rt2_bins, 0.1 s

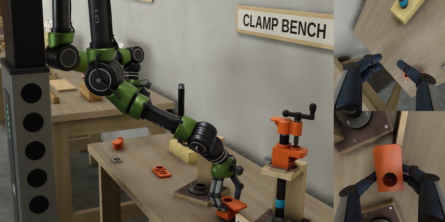R 410 -424 47, 5 -22 -97, -97 -25 0, 43, tips 0 -30 144, 12 30 146, -12 31 146. L 414 312 178, 41 12 -91, -73 -55 -40, 32, tips 0 25 145, 12 -24 146, -12 -24 146. Base. Camera -356 -1674 736, 39 88 -26, 91 -41 0

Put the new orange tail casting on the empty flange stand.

0 128 128 131 128 128 128 197 128 128 128 128 128 128 128 128 128 128 128 128 128 128 128 189 128 128 128 128 128 128 128 128 128 128 128 128
